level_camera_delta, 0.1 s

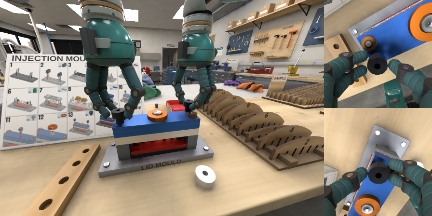R 71 89 273, -1 100 1, 62 1 -79, 28, tips 0 -23 145, 12 22 147, -12 22 146. L -91 87 207, -1 100 0, 95 1 -32, 28, tips 0 23 145, 12 -22 146, -12 -23 147. Base. Head 7 22. Camera 1080, 0 37 93, 100 0 0

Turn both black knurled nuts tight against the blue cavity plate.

R500500499500445499500t500500500i500500500m500501500 L500500501501445500499t500499500i500500500m500500500 E500500
